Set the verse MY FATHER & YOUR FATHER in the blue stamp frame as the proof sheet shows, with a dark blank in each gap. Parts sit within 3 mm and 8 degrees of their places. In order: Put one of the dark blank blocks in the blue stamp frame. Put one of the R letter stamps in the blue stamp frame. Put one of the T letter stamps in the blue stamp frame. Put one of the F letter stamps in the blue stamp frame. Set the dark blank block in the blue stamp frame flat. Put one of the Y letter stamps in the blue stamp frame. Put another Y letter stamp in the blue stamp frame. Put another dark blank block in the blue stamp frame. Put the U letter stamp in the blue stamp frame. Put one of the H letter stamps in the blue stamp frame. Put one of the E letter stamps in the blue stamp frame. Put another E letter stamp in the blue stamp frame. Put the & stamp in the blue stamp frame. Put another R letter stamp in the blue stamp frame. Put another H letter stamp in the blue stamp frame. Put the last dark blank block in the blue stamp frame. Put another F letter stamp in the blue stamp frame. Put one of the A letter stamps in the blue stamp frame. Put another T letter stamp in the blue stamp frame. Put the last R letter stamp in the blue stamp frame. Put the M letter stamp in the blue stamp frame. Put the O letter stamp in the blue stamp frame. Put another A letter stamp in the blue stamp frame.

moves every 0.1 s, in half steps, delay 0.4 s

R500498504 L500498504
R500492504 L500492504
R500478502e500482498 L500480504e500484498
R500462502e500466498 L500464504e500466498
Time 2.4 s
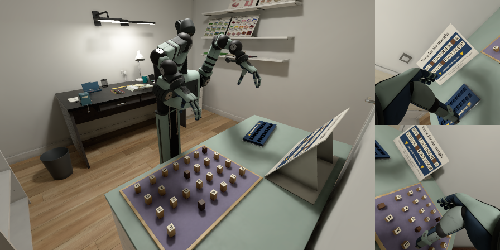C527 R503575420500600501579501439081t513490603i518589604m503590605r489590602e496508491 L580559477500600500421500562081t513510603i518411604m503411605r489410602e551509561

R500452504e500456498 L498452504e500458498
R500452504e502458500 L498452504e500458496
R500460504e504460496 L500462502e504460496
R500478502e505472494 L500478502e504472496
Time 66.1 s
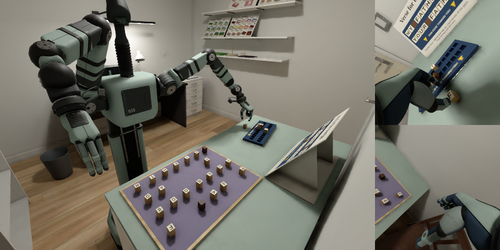C527 R446567335500600501567501426081t513490603i518589604m503590605r489590602e425496414 L598624512500600500422500562021t512484604i513438605m506463562r492466555e531528521

L496512500t500499500i500501500m499500500r500500501
L496504500t500497500i500503500
Lt500496500i500504500
hold
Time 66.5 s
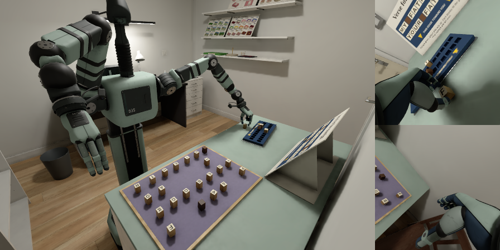C527 R446567335500600501567501426081t513490603i518589604m503590605r489590602e425496414 L599633513500600500423500564018t512482604i513440605m506463562r492466555e534536524

L498498500t500496500i500504500r500500499
Lt500497500i500503500
L498496500t500497499i500504499
L498488500t501490497i502510496m501500498r500500498
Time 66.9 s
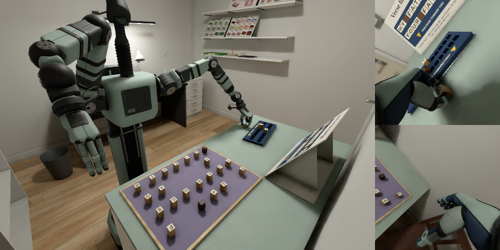C527 R446567335500600501567501426081t513490603i518589604m503590605r489590602e425496414 L599635513500600500423500564012t513478604i513444605m505464562r492466556e534537524

L498476500t502484495i503516494m501500497r500500497
L500456498
L505440492m500500497r500500498
L519436478r500500498
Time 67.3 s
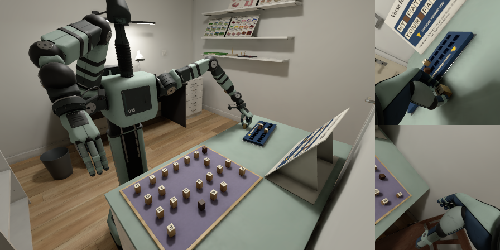C527 R446567335500600501567501426081t513490603i518589604m503590605r489590602e425496414 L599635513500600500423500564008t513476604i513447605m505464562r492466555e534537524

L534444466m500500497r500500498
L552464451500498500500
L561486444m500500497r500500498
L554504450500498500500
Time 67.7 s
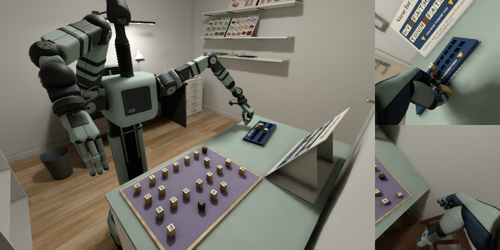C527 R446567335500600501567501426081t513490603i518589604m503590605r489590602e425496414 L600626512500600500423500564007t513475604i514448605m506463558r492466552e533532522

L540514462
L521526478i501514495m500499498r500499498
L505536492
L498530500
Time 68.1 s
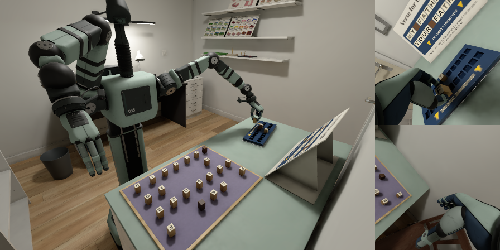C527 R446567335500600501567501426081t513490603i518589604m503590605r489590602e425496414 L611620501500600500423500564007t513475604i514448605m506463555r492466550e535532517

L498518500
L498508502r499499499
hold
hold
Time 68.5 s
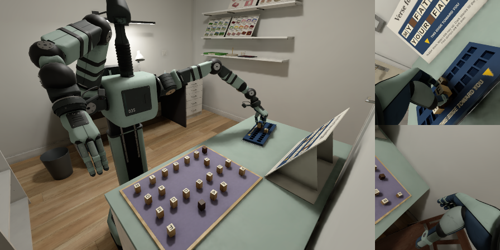C527 R446567335500600501567501426081t513490603i518589604m503590605r489590602e425496414 L616627498499600500423500563007t513475604i513448605m506462553r492465548e539540514

hold
hold
hold
hold
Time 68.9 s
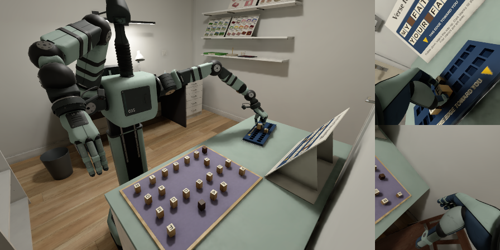C527 R446567335500600501567501426081t513490603i518589604m503590605r489590602e425496414 L616629497500600500423500563007t514475604i513448605m506462553r491464547e539542514

L496498500507498493500
L496498500515498488500
L496496496520500484500
L496498498522500484500
L496500498520498484500
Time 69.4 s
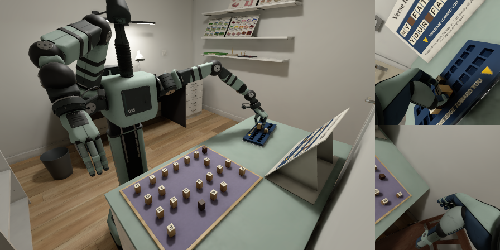C527 R446567335500600501567501426081t513490603i518589604m503590605r489590602e425496414 L616629498500600500423500563007t514475604i513448605m506462553r491464547e539542514

L496500500518498484500
L496500502511500491500
L498498502504500496500t500484495
hold
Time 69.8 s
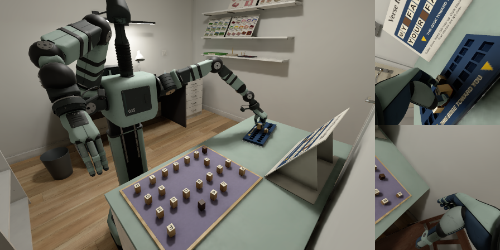C527 R446567335500600501567501426081t513490603i518589604m503590605r489590602e425496414 L616629497510599512422500563007t514475604i513448605m506462553r491464547e539536508

hold
hold
hold
hold
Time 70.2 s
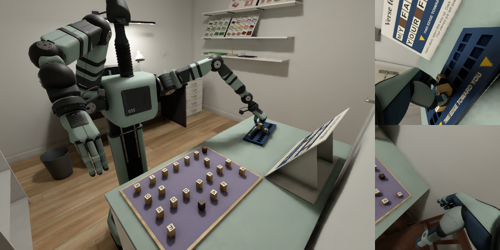C527 R446567335500600501567501426081t513490603i518589604m503590605r489590602e425496414 L616629498517596521422500562007t514475604i513448605m506462553r491464547e539534504

L498488502
L496478502
L483472508507500495500
L470472517513500491500e483460494
L457478525518500486500e481458492
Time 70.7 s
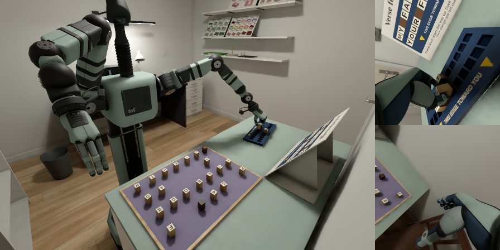C527 R446567335500600501567501426081t513490603i518589604m503590605r489590602e425496414 L616629498517596521422500562007t514475604i513448605m506462553r491464547e539534503

L448488530520502484500e481464486
L448498534522502482500
L450506533522500482500
L450516533522500484500
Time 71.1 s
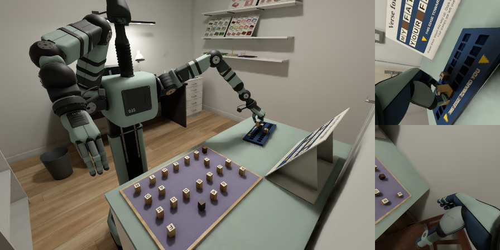C527 R446567335500600501567501426081t513490603i518589604m503590605r489590602e425496414 L612624500521594526422500562007t513475604i513448605m506462553r491464547e536528503

L454526531520500486500
L468540520513500489500
L485546508
L496538504
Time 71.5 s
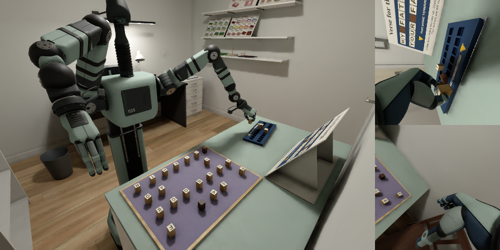C527 R446567335500600501567501426081t513490603i518589604m503590605r489590602e425496414 L602624508532586540422500562007t513475604i513448605m506462553r491464547e533522500

L498522500
L496508500
hold
hold
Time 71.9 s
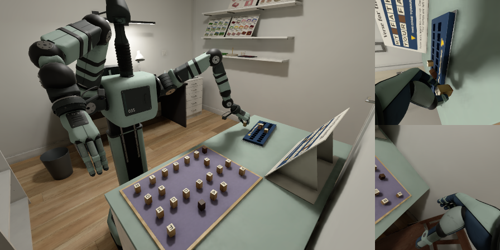C527 R446567335500600501567501426081t513490603i518589604m503590605r489590602e425496414 L597632511537580547422500562007t513475604i513448605m506462553r491464547e536526498

hold
hold
L498502500
L498504500
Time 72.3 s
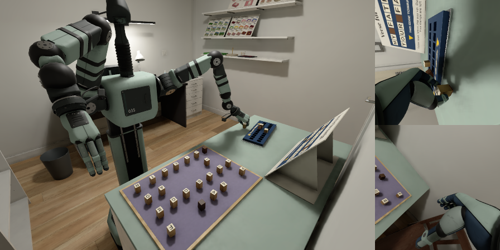C527 R446567335500600501567501426081t513490603i518589604m503590605r489590602e425496414 L597634512537580547422500562007t513475604i513448605m506462553r491464547e537529499

L498506500
L498506500
L498506502
L496506500
L496496500
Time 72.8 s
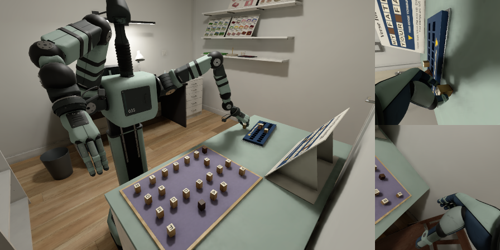C527 R446567335500600501567501426081t513490603i518589604m503590605r489590602e425496414 L597635511537580547422500562007t513475604i513448605m506462553r491464547e537530499

hold
hold
hold
hold
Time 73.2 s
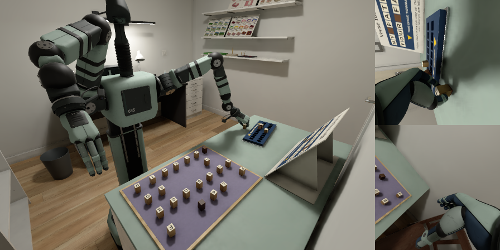C527 R446567335500600501567501426081t513490603i518589604m503590605r489590602e425496414 L597636512538580547422500562007t512475604i513448605m506462553r491464547e538531499

L498498500
Lt500492498i501507498
Lt499500500i500501500
Lt500501500i500499500
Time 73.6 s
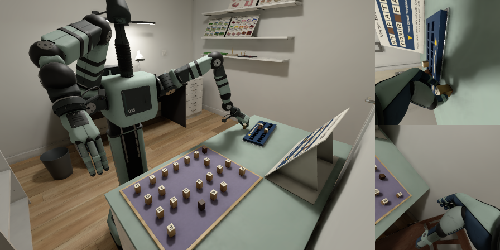C527 R446567335500600501567501426081t513490603i518589604m503590605r489590602e425496414 L597636511537580547422500562007t512475604i513448605m506462553r491464547e538530499

hold
Lt501500500i500499500
Lt500501500i500499500
Lt500505500i500495500
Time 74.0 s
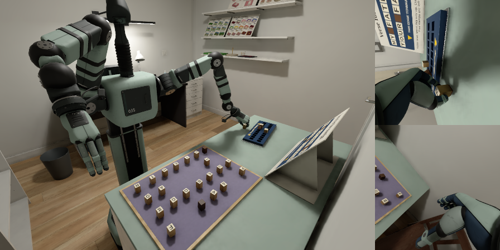C527 R446567335500600501567501426081t513490603i518589604m503590605r489590602e425496414 L597636511537580547422500562009t512476604i513447605m506462553r491464547e538530499

Lt501507500i500494500m500501504r500501504
Lt501505500i500494500m500500505r500501505
Lm500500505r500500505
Lm500500505r501501505
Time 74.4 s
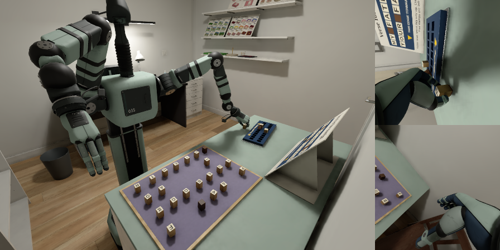C527 R446567335500600501567501426081t513490603i518589604m503590605r489590602e425496414 L597636511537580547422500562011t512477604i513445605m506462553r491464547e538530499

Lm500501504
Lm500500503
Lr500500501
hold
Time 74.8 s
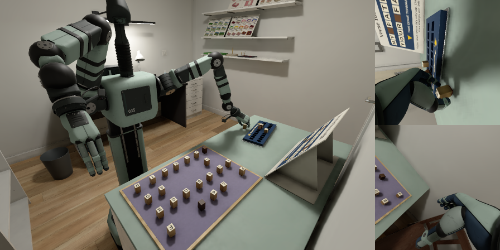C527 R446567335500600501567501426081t513490603i518589604m503590605r489590602e425496414 L597636511537580547422500562020t513483604i513438605m506463558r491465552e538530499

hold
L498490502493500505500
L498484502487500511500
L498480504482500514500
L500480504480500516500
L500478502478500516500
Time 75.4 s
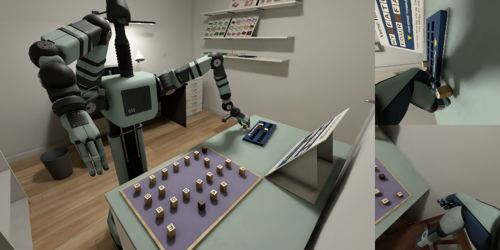C527 R446567335500600501567501426081t513490603i518589604m503590605r489590602e425496414 L597636511537580547422500562020t513483604i513438605m506463562r492466555e538530499

L500480502478500518500
L500478504478500518500
L500478504478498516500
L500480502478498516500
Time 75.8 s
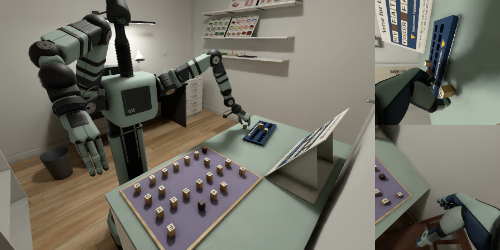C527 R446567335500600501567501426081t513490603i518589604m503590605r489590602e425496414 L597633512529588537422500563020t513483604i513438605m506463562r492466555e536527503

L500480502480500516500
L500480502480500516500
L500480504478500516500
L500482502480500516500
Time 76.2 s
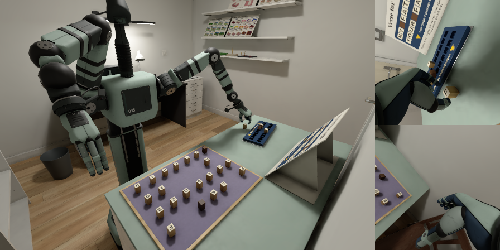C527 R446567335500600501567501426081t513490603i518589604m503590605r489590602e425496414 L597629512518596522422500562020t513483604i513438605m506463562r492466555e534525509

L498486502485498512500
L498492500491498507500
hold
L498496500
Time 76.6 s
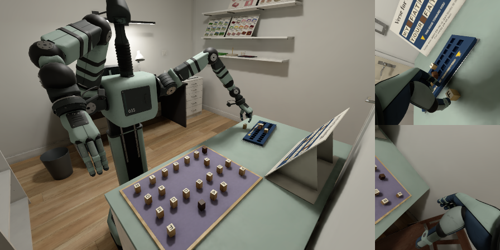C527 R446567335500600501567501426081t513490603i518589604m503590605r489590602e425496414 L597625512506600507422500562020t513483604i513438605m506463562r492466555e532526515

hold
hold
hold
hold
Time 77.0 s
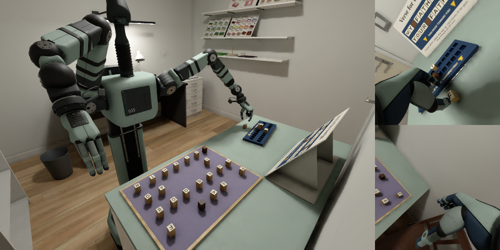C527 R446567335500600501567501426081t513490603i518589604m503590605r489590602e425496414 L597624512500600500421500562020t513483604i513438605m506463562r492466555e532527519

hold
L500512502500504500500
L501528506500508500500t500499500i500501500
L501540508t500497500i500503500
L501544506500504498500t501492499i501507499m500500498r500500499
L500538502t500498500i500501500m500500501r500500501
L496528500500502500500t500498500i500501500m500500501r500500501
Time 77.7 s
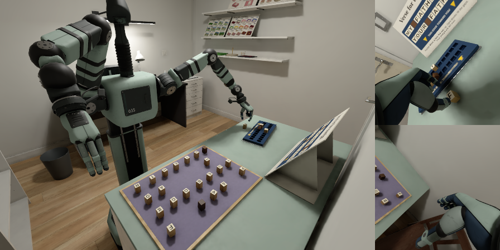C527 R446567335500600501567501426081t513490603i518589604m503590605r489590602e425496414 L598625512500600500422500562020t513483604i513438605m506463562r492466555e532528519

L496514500t500494499i500506499m500500499r500500499
L498504500t500499500i500501500m499500500r499500500
Lt500497501i500502501r500500501
Lt500499500i500501500m500500501r500500501
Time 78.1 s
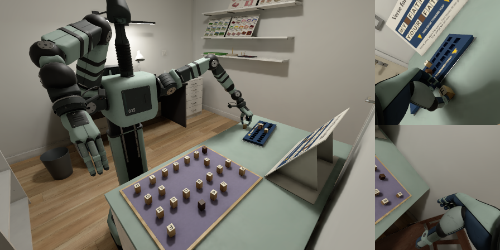C527 R446567335500600501567501426081t513490603i518589604m503590605r489590602e425496414 L598634513500600500424500565013t513478604i513443605m506463561r492466555e535536521

Lt500491498i501509498m500500499r500500498
Lt501484495i502516495m500500497
Lt501484495
L496488500m500500497r500500498
